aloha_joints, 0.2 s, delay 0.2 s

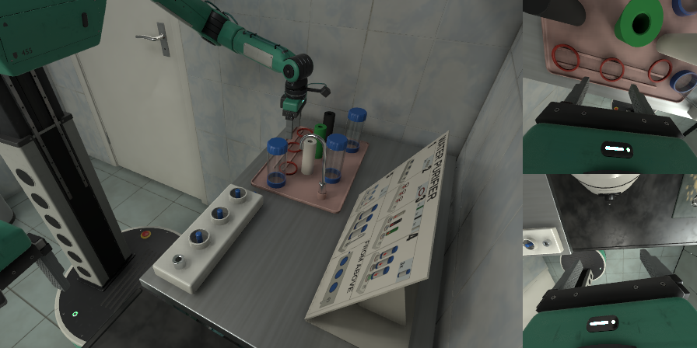R joints 32 74 -42 115 -106 88 -145, 465 -433 1066, 0 0 -100, 0 -100 0, 110. L joints 25 47 -38 88 52 -84 24, 548 403 884, -1 0 -100, 0 -100 0, 76. Torso joints 833. Base. Camera 798 -483 1429, -30 72 -63, 93 38 -1
[0.436, 0.819, -0.666, 1.532, 0.908, -1.470, 0.410, 0.69, 0.553, 1.283, -0.725, 2.007, -1.857, 1.537, -2.528, 1.00, 0.833, 0.000, 0.000, 0.000]

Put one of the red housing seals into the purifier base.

[0.438, 0.788, -0.679, 1.474, 0.888, -1.438, 0.390, 0.69, 0.553, 1.282, -0.725, 2.006, -1.857, 1.538, -2.528, 1.00, 0.833, 0.000, 0.000, 0.000]
